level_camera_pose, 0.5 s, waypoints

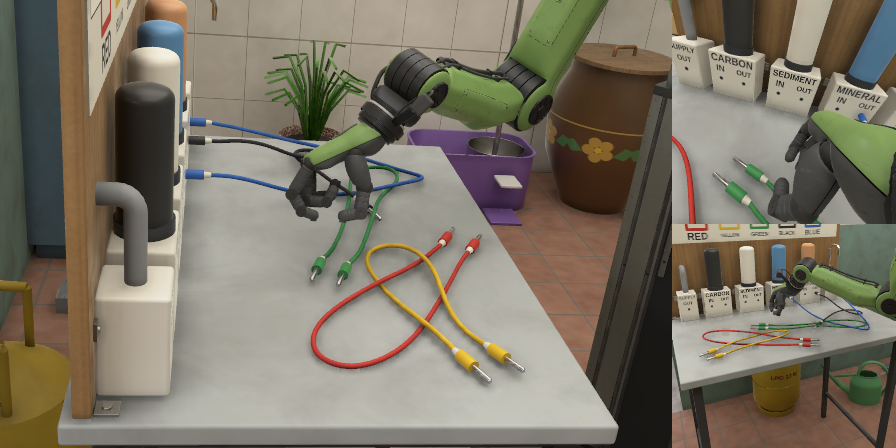R 34 490 1075, 2 93 -36, -100 1 -2, 13, tips 17 28 107, 17 67 108, 6 43 74, -10 40 66. Base. Camera 1317, 4 41 91, 100 -9 0
R509622519502593464400501498013t500500500i500500500m500500500r500500500 B500500500

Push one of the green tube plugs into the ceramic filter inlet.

R511628516503594465400500491013t500500501m500500499
